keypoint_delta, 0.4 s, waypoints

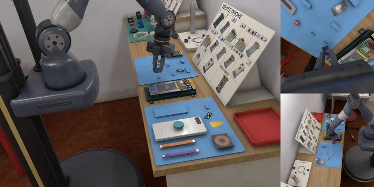R 16 531 1030, -21 98 -4, 85 16 -50, 19. Base. Camera 593, -6 53 84, 99 12 0

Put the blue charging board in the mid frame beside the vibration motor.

R454494416540511485542500519 B500500500
